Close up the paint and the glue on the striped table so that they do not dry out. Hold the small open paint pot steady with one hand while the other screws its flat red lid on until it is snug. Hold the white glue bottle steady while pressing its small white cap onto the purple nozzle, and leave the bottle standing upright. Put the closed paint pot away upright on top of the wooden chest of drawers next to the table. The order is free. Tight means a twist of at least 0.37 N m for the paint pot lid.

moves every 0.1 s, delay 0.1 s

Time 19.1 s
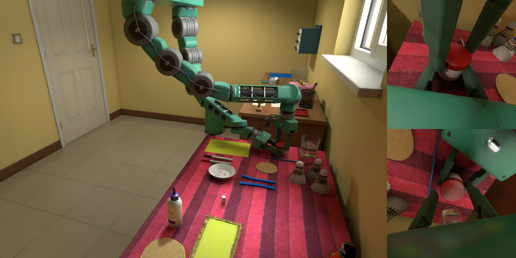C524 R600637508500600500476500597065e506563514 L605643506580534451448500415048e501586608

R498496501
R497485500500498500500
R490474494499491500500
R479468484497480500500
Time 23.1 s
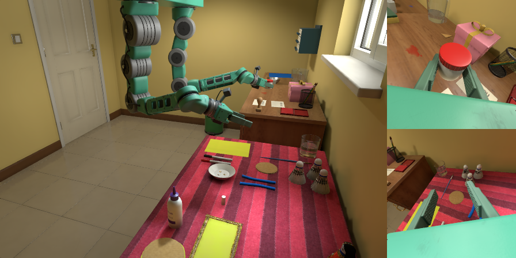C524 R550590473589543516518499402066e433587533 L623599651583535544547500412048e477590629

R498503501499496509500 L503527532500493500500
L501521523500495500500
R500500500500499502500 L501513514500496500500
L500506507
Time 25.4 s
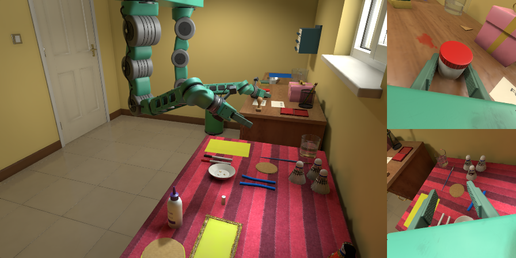C524 R549591473582553519523500403066e437588527 L624617664578534552556500417063e481591628

hold
R500500501 L496497497500500500504
R501500504500499500500 L487491491
R502500506500498500500 L479482484500502499500
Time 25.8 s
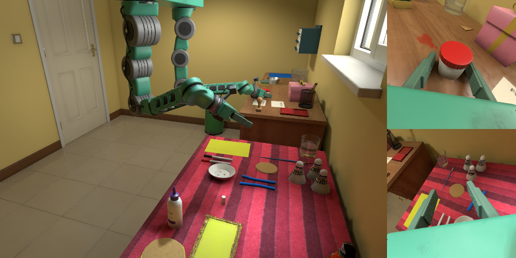C524 R550591473582553519523500403066e437588527 L624616664578534552556500417070e480591628

R502500508500498500500 L474472477501504497500
R502500509500497500500 L477463470502509494500
R503500511500497500500 L484455465504516490500
R504500512500497500500 L490451462505521487500
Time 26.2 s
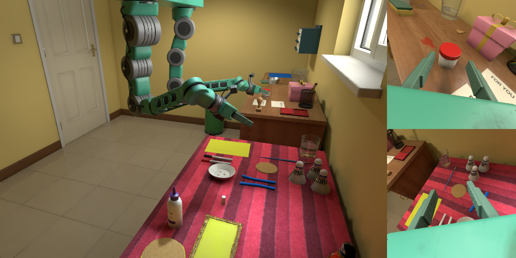C524 R550591476582553522526500403066e437588527 L615606655582531548551499414070e469589629

R504500514500497500500 L491448459506524485500
R504500515500496500500 L489453454505525484500
R504500516500495500500 L486463447504526483500
R504500514500496500500 L486477447503524485500
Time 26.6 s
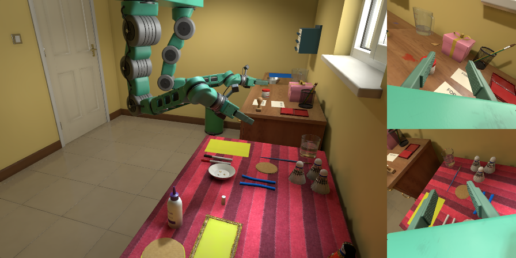C524 R552591481581553525530500405066e436588527 L611587640597511522523499403070e455585630

R504500512500497500500 L487489454501520488500
R503500510500497500500 L489495463500517491500
R503500509 L490497467500515493500
R503500509500497500500 L488498463500517493500
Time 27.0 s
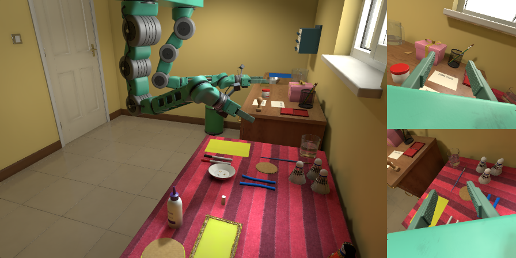C524 R553591486579553529535500406066e436588526 L605580622600495495495499400070e448581631

R503500512501497500500 L484498453500523494500
R503500514500496500500 L480500443500529497500
R504500515500496500500e499501500 L477501437500532500500e503483498
R504500513500496500500 L476503438502532503500e507489499
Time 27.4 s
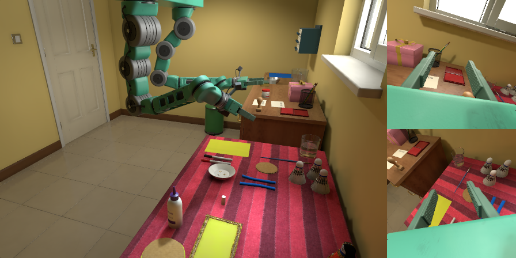C524 R555591491578553533540500408066e435588526 L598579601592487462462500408070e447576631

R504499512500497499500 L475504440505531506500
R503501511500497500500 L476506443509529510500
R503500511500497500500 L477507450514525514500e515502504
R503500510500497500500 L480509456518522516500
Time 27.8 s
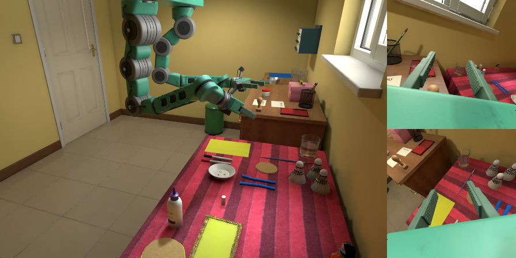C524 R556591496576553537543499410066e435589525 L588581578570500429429501430070e451575632

R503500508500498500500 L483509463521518517500
R502500507500498500500 L484510469523516517500
R502500506501498500500 L485509476524515515500
R501500505 L487508481524514513500
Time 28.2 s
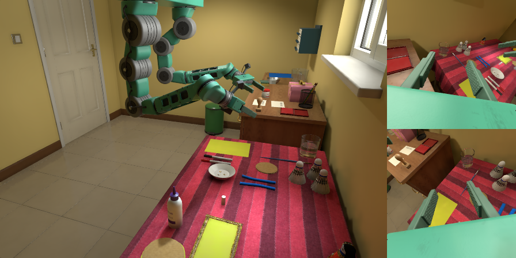C524 R557591499575553539546499411066e436589524 L582584565551530419415501447070e458575634

R502499503500499500500 L490507486521512511500
R501500503e501501499 L492505490516509508500e529495496
R500500503500499500500e500499500 L494503494511507505500e520494497
R500500502e499499500 L496502497507504503500
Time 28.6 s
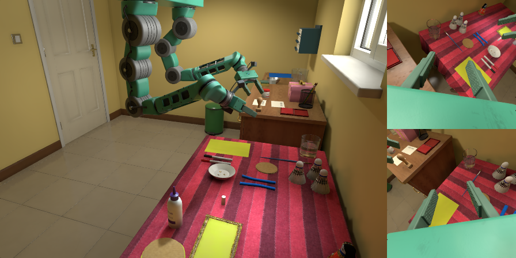C524 R558591501575553540547500412066e436589524 L578587558530560426407500463070e472574633

R500500501e500499500 L498501499504502502500
Re500500500 L499501500
hold
hold
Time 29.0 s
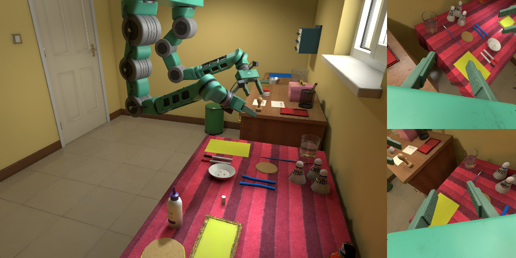C524 R558591501575553541548500412066e436589524 L577587558526565428406500465070e474573632

hold
B499497500
B498490500
B496482500
B494475500
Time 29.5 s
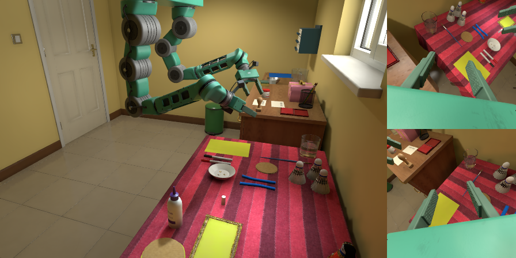C524 R557591501575553541548500412066e435589523 L576587557526565428406500465070e473573631

B493468500
B491460500
B490453500
B488447499
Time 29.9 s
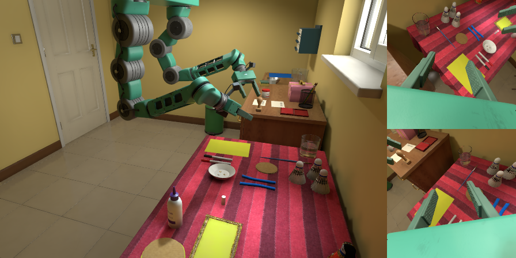C524 R550591489575553541548500412066e428589512 L569587546526565428406500465070e466573620

B488443499
B486438500
B486435500
B485431500
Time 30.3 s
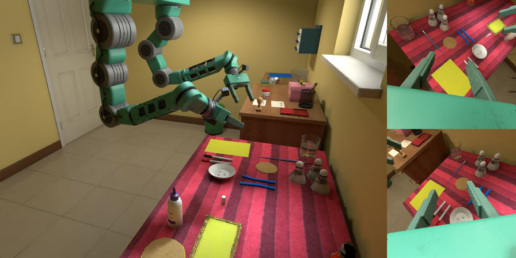C524 R535591465575553540548500412066e411589485 L554587522526565428406500466070e450573593

B484429499
B484429499
B484428500
B485429500
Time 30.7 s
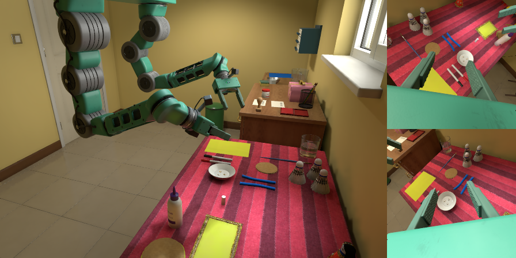C524 R519591439575553540547500412066e394589459 L538587496526565428406500466070e433573567

B485430500
B485431499
B485434499
B486439500
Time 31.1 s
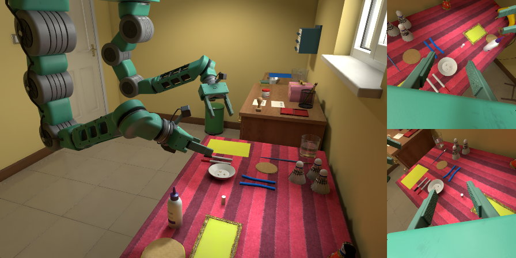C524 R505591417575553540547500412066e382589440 L524587473526565428406500466070e421573548

B488444500
B489450500
B490456500
B492462500
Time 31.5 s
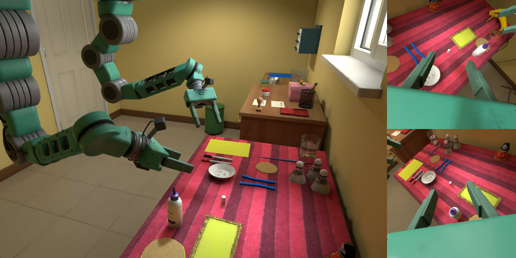C524 R490591394575553540547500412066e367589415 L509587450526565428406500466070e406573524

B493469499
B495477499
B496484500
hold
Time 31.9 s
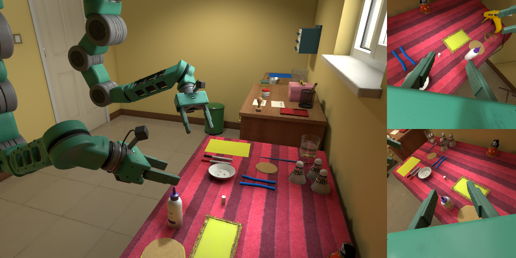C524 R483591384575553540547500412066e362589408 L503587440526565428406500466070e401573516

hold
hold
hold
hold
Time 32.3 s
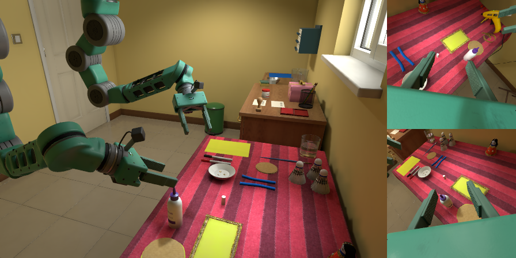C524 R483591383575553540547500412066e361589406 L502587440526565428406500466070e400573514

hold
hold
R497501509 L507507495500500500466
R493503518500499500500 L514515489
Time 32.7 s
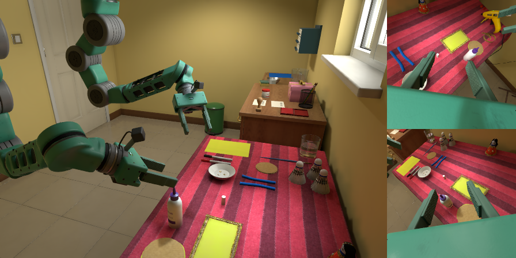C524 R483591383575553540547500412066e361589406 L502587439526565428406500466070e400573514

R490511526500498500500 L523524483
R490520527500497500500 L528530479
R492534520500497500500 L531535476
R495543511500497500500 L531538477500501499500
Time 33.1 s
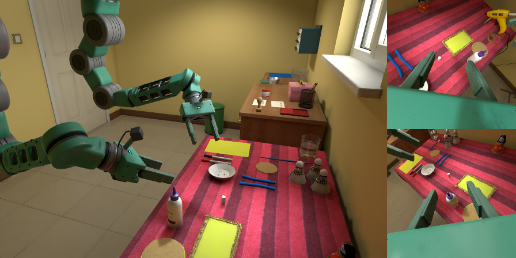C524 R479597393574553542550500413066e351587410 L511597432525565428406500466066e411576511

R498546505500497500500 L523543483
R499544504 L515549489
R498538503500498500500 L508553494
R497530503500498500500 L506551496500500500500
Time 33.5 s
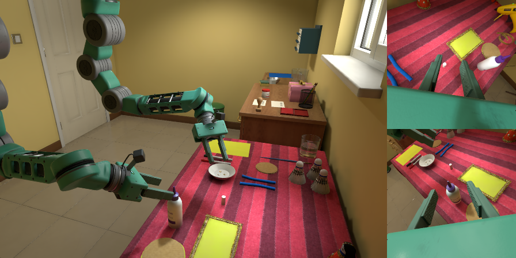C524 R478614395572553545553500415066e349586411 L520615425525565428405500468036e417579508

R499519501 L506544496
R500513501 L505535496
L503524498
L501516499
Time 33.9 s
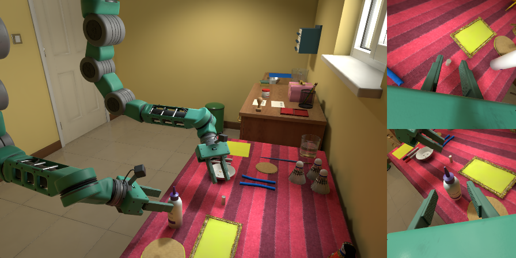C524 R478622396571553546554500416066e349586411 L522630424524565428405500468036e420580507

R500500500 L501507500
hold
hold
hold
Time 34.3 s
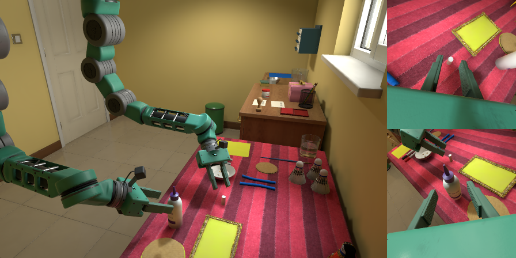C524 R478622396571553546554500416066e349586411 L522634424525565428405500468036e420581506

R505506503 L501506496
R510512507 L502512492
R515517510 L503518489
R516518511 L504518488
R515516511 L503518490
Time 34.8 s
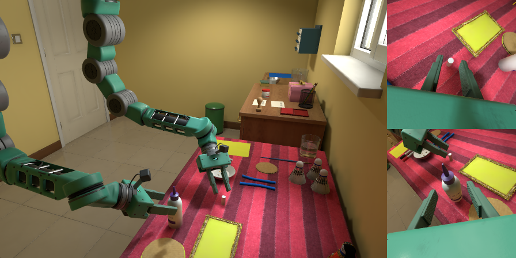C524 R481626398571553546554500416066e350587409 L523638421525565428405500468036e422581505

R513513509500500500486 L503514491500500500485
R510508506 L502511494
R507506505 L502507496
hold
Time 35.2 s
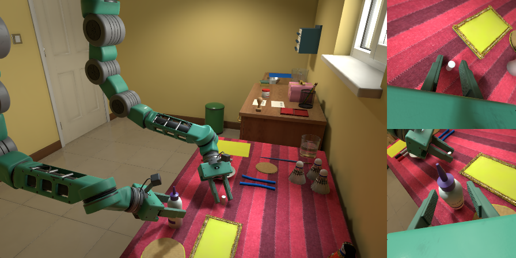C524 R487632402571553546554500416066e354588406 L524645417525565428405500468034e426581503

hold
hold
R500500500500500500483 L500500500500500500486
hold
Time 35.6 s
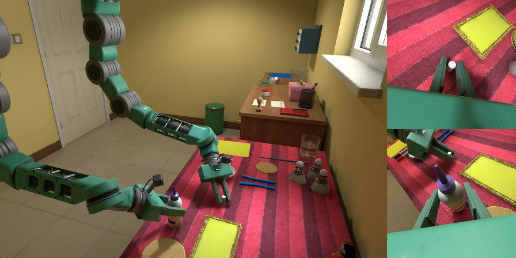C524 R487632402571553546554500416052e354588406 L524645417525565428405500468021e426581503

hold
hold
hold
R500500500500500500493
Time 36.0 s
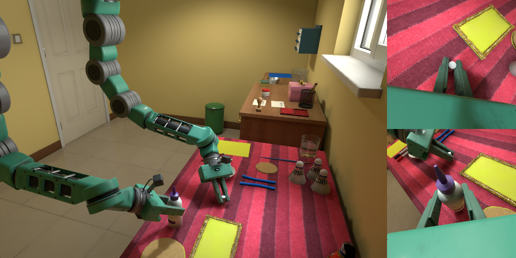C524 R487632402571553546554500416043e354588406 L524645417525565428405500468014e426581503

hold
hold
R500500500500500500504 L498490499
L495479497500501500500
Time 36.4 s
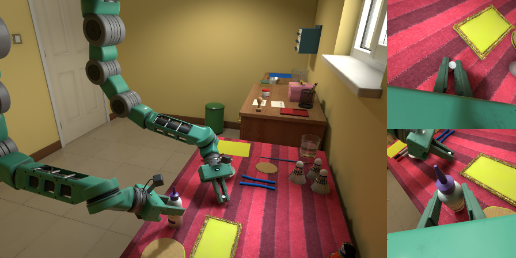C524 R487632402571553546554500416043e354588406 L524644417525565428405500468014e426581503

L486468491500503500500
L476465486500506500500
L469462482499507500500
L467462482499508500500
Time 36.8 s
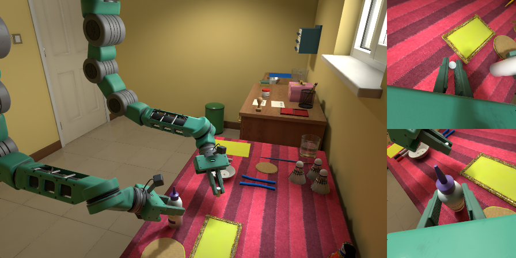C524 R487632402571553546554500416043e354588406 L518633413522565427404501472014e422580504

L466461481500508501500
L467461480500508501500
L467461480500508500500
L466464481500508500500
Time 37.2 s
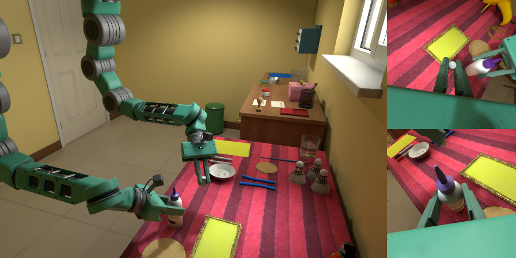C524 R487632402571553546554500416043e354588406 L504617406514564425402500482014e418578506

L464471480500508500500
L463481479500507501500
L466493481500506501500
L472500484
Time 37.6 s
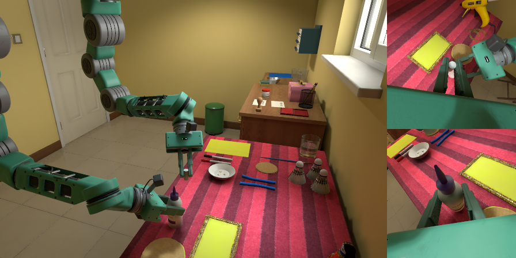C524 R487632402571553546554500416043e354588406 L490607398507565424400500492014e415577507

Re501500500 L480504489499503500500e496505503
L487503493
L494502496
hold
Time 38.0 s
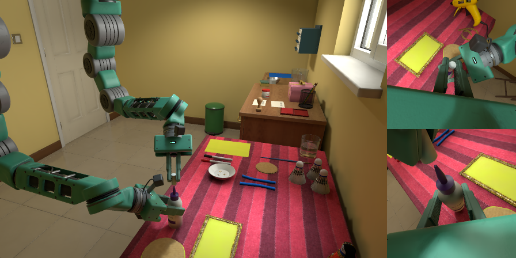C524 R487632402571553546554500416043e354588406 L483608394504564423400500495014e413578508

hold
hold
L500505500
L500511500
L500515500
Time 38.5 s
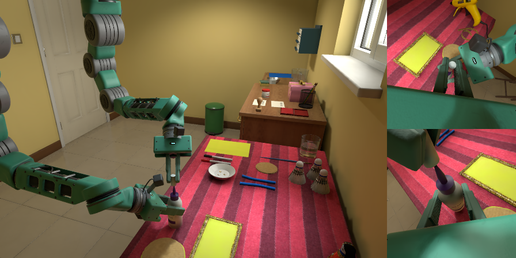C524 R487632402571553546554500416043e354588406 L483610394504564423400500495014e413578508

L500514500
L500513500
L500513500
L499513500
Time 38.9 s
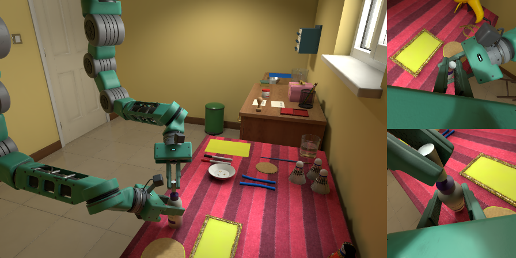C524 R487632402571553546554500416043e354588406 L483615394504564423400500495014e413579509

L499511500
L499510500
L499511500
L498511500
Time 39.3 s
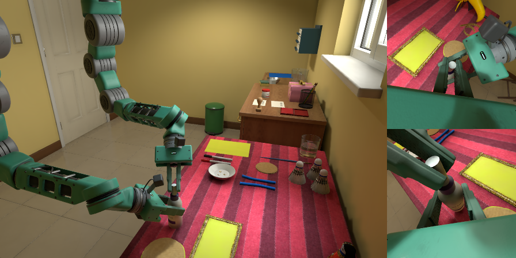C524 R487632402571553546554500416043e354588406 L483616394504563423400500495014e413579509

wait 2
L498507500
L498504500
L498501500
L498499500
hold
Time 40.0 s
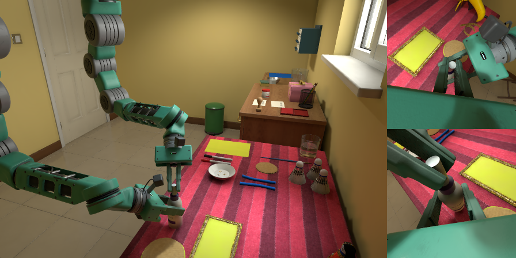C524 R487632402571553546554500416043e354588406 L483616394504564423400500495014e413579509

L499498499
hold
hold
R501500500500500500519 L500498499500500500518
hold
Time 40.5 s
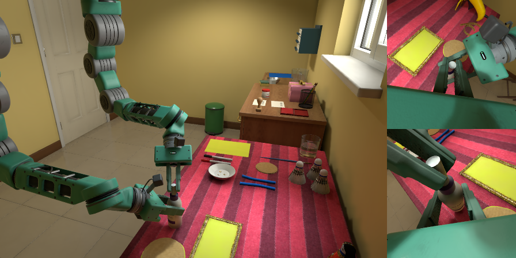C524 R487632402571553546554500416043e354588406 L483616394504564424400500495014e413579508

hold
hold
hold
hold
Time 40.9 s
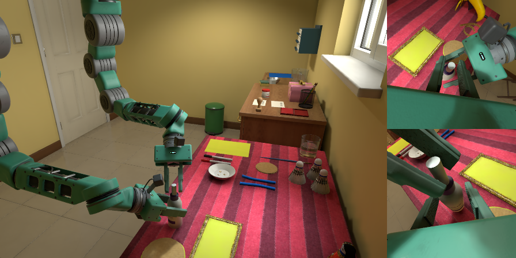C524 R487632402571553546554500416062e354588406 L483616394504564424400500495032e413579508

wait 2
R496497497500500500508 L499497505500500500508
R489492493 L499490512
R480484487 L498480521499500500538
R474476483 L498472528497500500500
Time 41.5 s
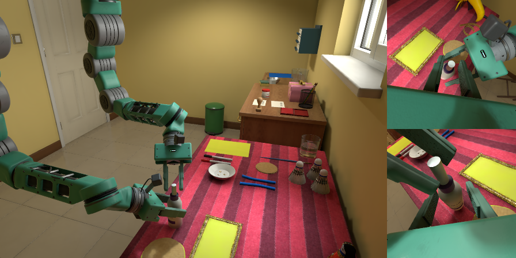C524 R485630400571553546554500416062e352588408 L483613396504564423400500495032e411578511

R471469481 L498464530495500500500
R472466482 L499460529493500500500
R475468484 L499462525493500500500
R480472486 L499468521494501500500
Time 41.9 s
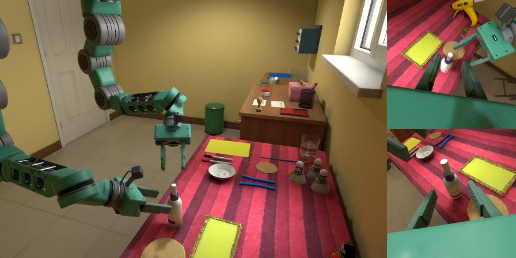C524 R474618393572553546554500416070e347585414 L482599408504558419400500495055e404576516

R485480490 L499476515495501500500
R491486493 L500484510
R495492496 L500491505498500500500
hold
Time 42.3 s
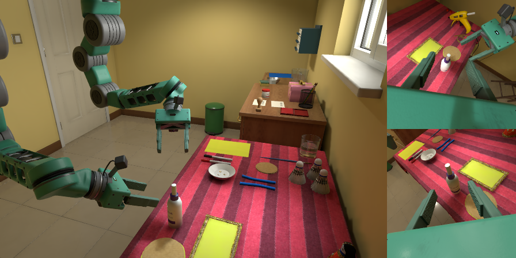C524 R468611390572553546554500416070e347584417 L482591413504554416400500495070e401575517

R500499500 L500499500
L500500500
hold
hold
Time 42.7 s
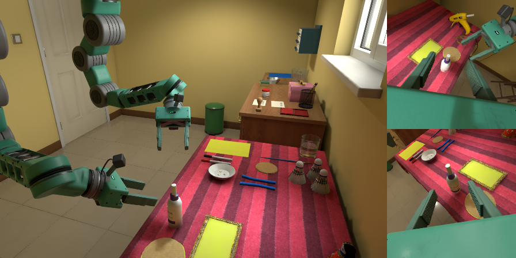C524 R468610389571553546554500416070e347584417 L482590414504553415400500495070e401575517

hold
hold
hold
hold
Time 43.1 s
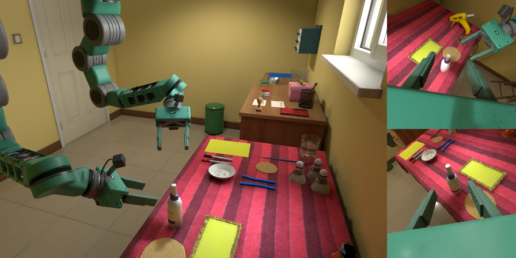C524 R468610390571553546554500416070e347584417 L482590414504553415400500495070e401575517

hold
hold
hold
hold
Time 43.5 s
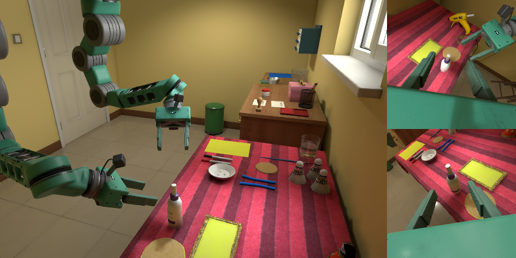C524 R468610389571553546554500416070e347584417 L482590414504553415400500495070e401575517

done
